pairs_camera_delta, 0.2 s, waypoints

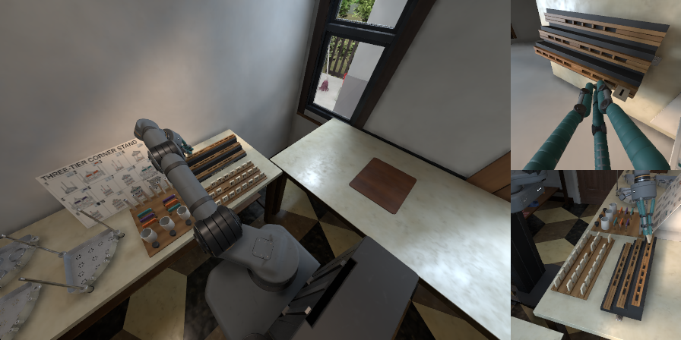R -374 -112 970, 21 16 96, 12 98 -19, 10. Base. Camera 829, 0 -65 -76

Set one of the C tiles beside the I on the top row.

position x=-1 y=+6 z=+7 grip=-1 | base forward=+0 left=+0 turn_left=+0.0
